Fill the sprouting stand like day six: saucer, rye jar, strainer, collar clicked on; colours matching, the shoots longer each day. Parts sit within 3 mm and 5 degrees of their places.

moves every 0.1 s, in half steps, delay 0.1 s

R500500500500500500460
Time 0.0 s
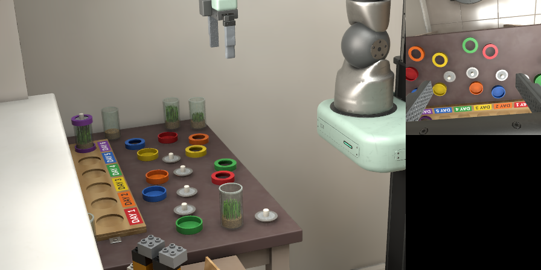C521 R502593621500600500527500404110e584504645

R492512512500500500460
R479530530500500500470
R464546549
R458558560
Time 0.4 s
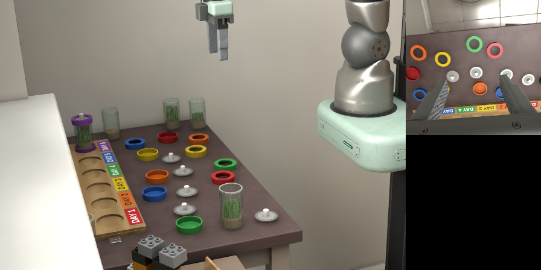C521 R499597626500600500528500404068e582504645

R453564567
R451564568
R451564566
R453564567
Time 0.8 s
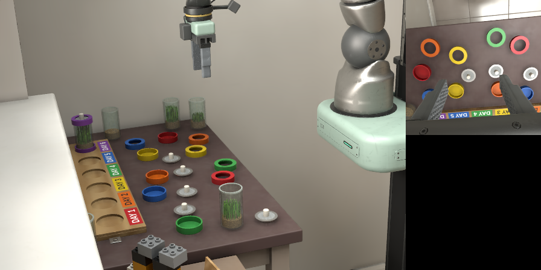C521 R489611640500600500527500404068e569506642

R455562567
R453562567
R453564565
R453566565
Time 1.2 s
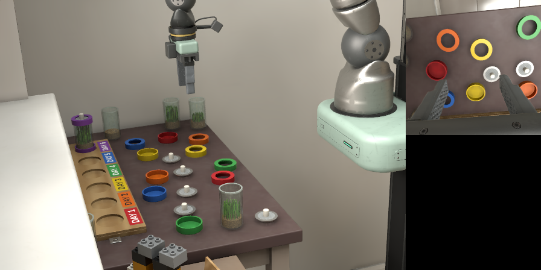C521 R478626655500600500527500404068e552512643

R454568563
R458572560
R463578553
R469584544
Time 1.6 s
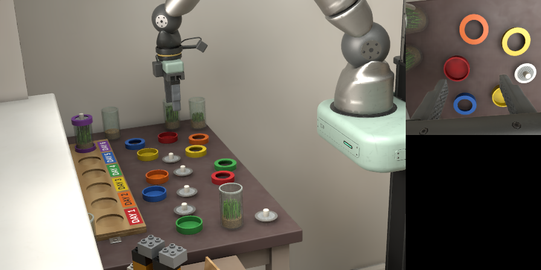C521 R468642669500600500527500404068e535522648

R479576528
R488558514
R495534505
R498514502
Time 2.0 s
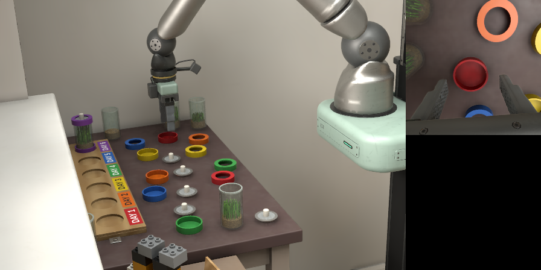C521 R464657675500600500528500404068e523532653

hold
hold
R498520500
R496538503
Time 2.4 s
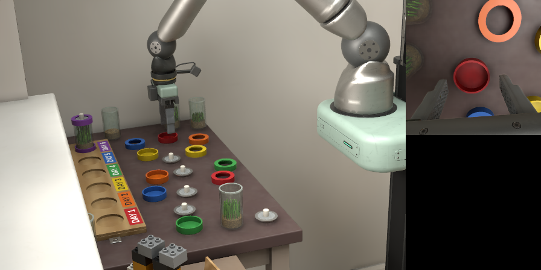C521 R464658675500600500527500404068e522533653

R496534503
R500520502
R500508500
hold
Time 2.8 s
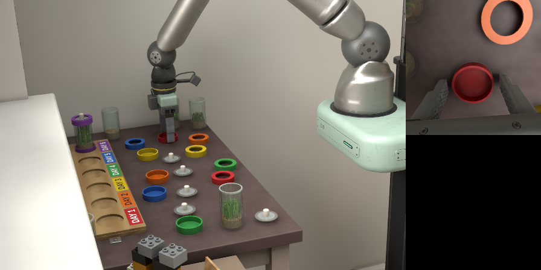C521 R464664675500600500527500404068e519537654

R500500500500500500484
hold
hold
R500500500500500500497
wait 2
R499478494
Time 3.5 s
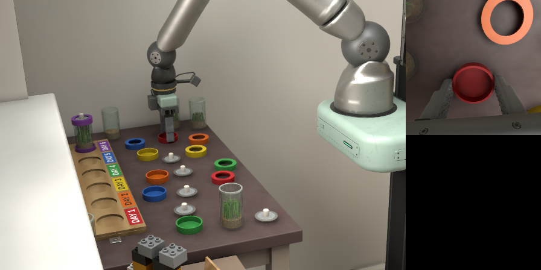C521 R464664675500600500527500404054e519537654

R497458482
R492458455
R485472426
R481484406
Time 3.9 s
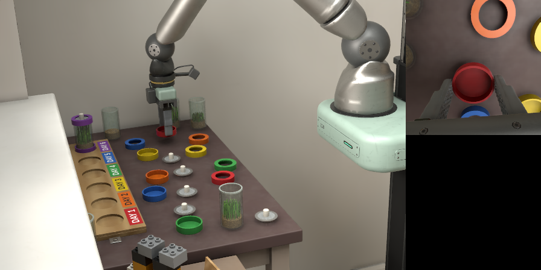C521 R463658670500600500527500404054e522533651

R480492398
R479496396
R479498394
R479500396
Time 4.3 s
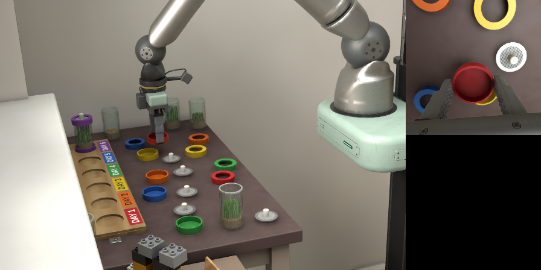C521 R458655648500600500527500404054e522533639

R477500396
R479500396e498520441
R479500396
R479500394
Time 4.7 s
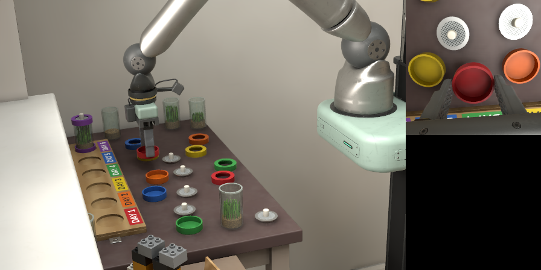C521 R454655625500600500527500404054e522537627

R479500396
R479500396
R479500396
R477500396
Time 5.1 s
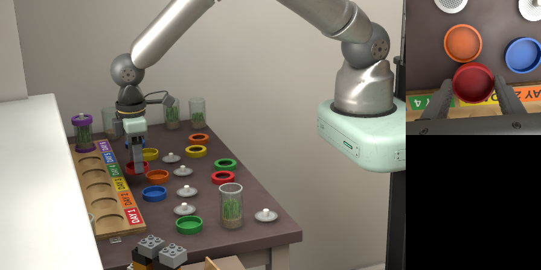C521 R449655601500600500527500404054e521543615

R479500396
R479500396
R479502396
R480506398
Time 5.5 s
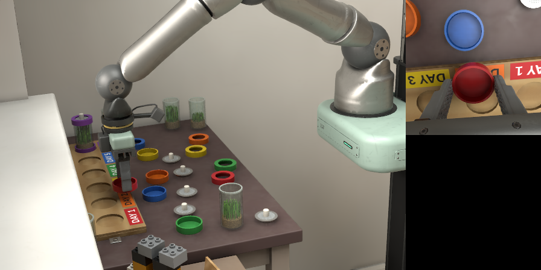C521 R444655578500600500527500404054e519553604

R481510404
R485516426
R490520453
R496512476
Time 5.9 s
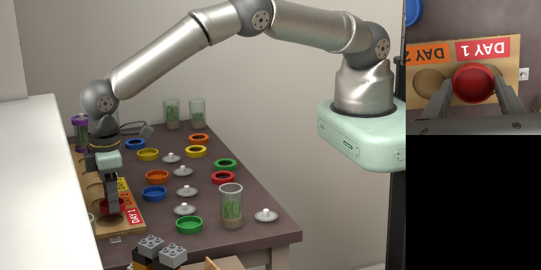C521 R440657558500600500527500404054e516568596

R499504492
hold
hold
hold
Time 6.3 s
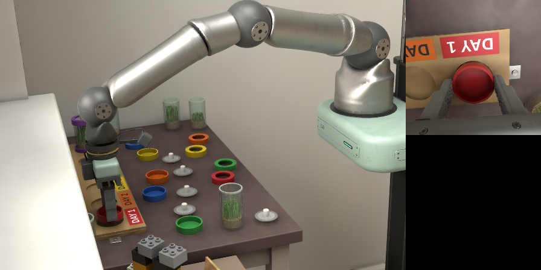C521 R440659555500600500527500404054e516572595

R498504500
R496510499
R496512499
R498512500
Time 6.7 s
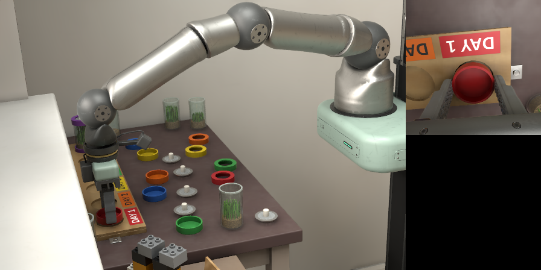C521 R439660555500600500527500404054e515573595

R500510500
R500508500500500500511
hold
hold
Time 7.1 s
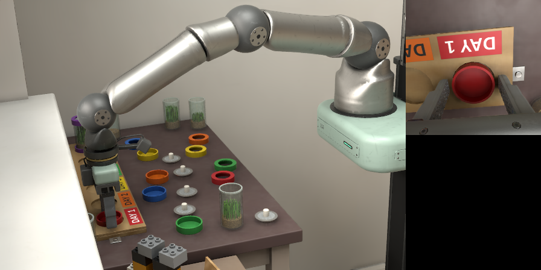C521 R439662555500600500527500404065e515574595

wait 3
R510480498500496502500
R524460496498492502504
R552462493497486505500
R577480490497478507500
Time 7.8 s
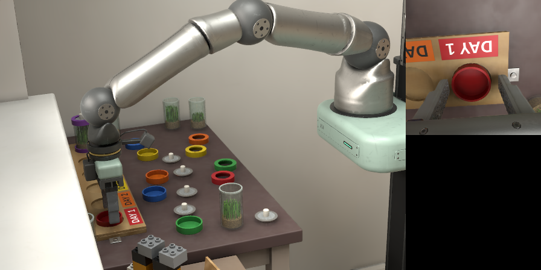C521 R442658554499600499530500405069e517568594

R599490484497474509500
R605496483497474509500e570416492
R607502485497472509500e564430495
R599508486495474507500e553444501
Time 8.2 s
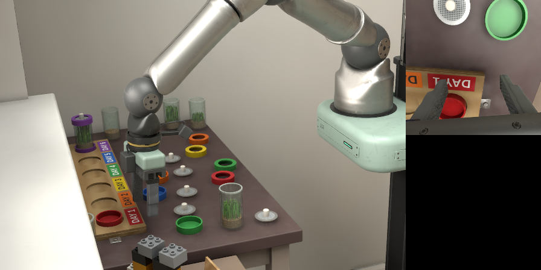C521 R462655551493600496547500412069e531548593

R577516490497480505500
R552518493499486504500
R526512495498492502500
hold
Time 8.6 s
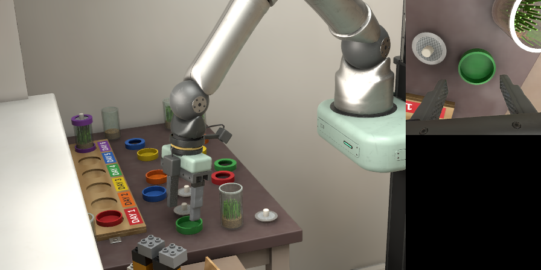C521 R479658549489599492561500421069e540539593

hold
hold
R500516498
R500532498
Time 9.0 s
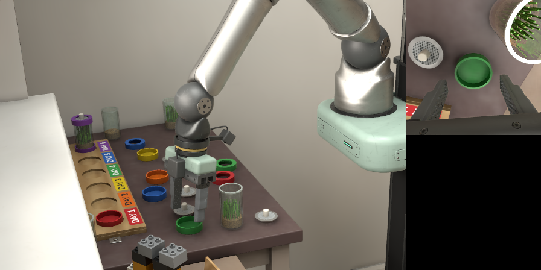C521 R480658548489599491562500421069e540539593

R500530498
R500518500
hold
hold
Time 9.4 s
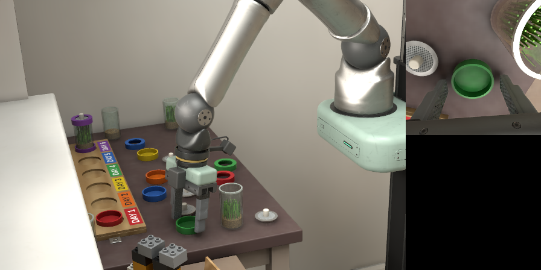C521 R480664548489599491562500421069e538542591

R500500502500500500484
hold
hold
R500500500500500500497
hold
R500500500500500500496
R500500500500500500508
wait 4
R495476505
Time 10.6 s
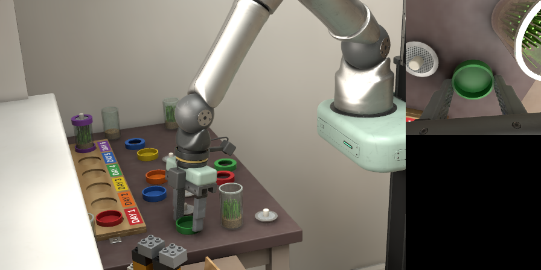C521 R480664548489599491562500421054e538542591

R488454512500504500500
R470454536500508500500
R449468558500510498500
R434480575500512498500
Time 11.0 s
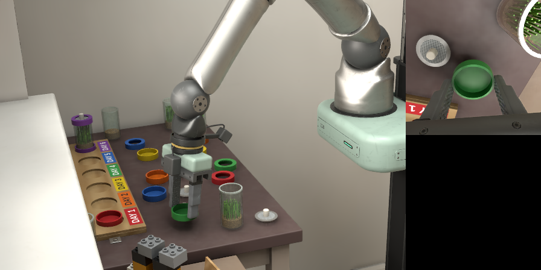C521 R477657552488599492559500420054e539538595

R429490580500514500500
R429498582500514500500
R428502584500512500500
R427502582500512502500
